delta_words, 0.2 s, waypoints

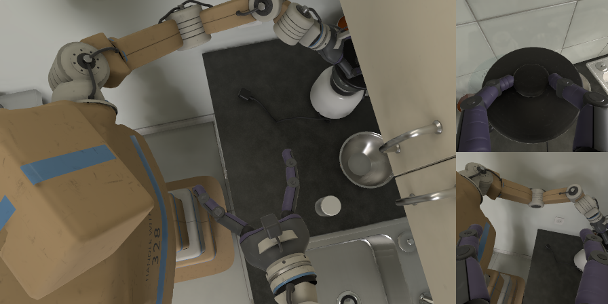R 23 550 86, -33 41 85, 93 -2 37, 126, tips 0 -74 146, 0 74 147. L 333 836 423, 83 55 -7, -8 0 -100, 43, tips 0 29 145, 0 -31 146. Camera 1252, -1 98 22, 100 1 0

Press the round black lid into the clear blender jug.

R right 0 tipaway 0 L right 22 down 11 away 43 ccw 9 close 15t500461481i500556465
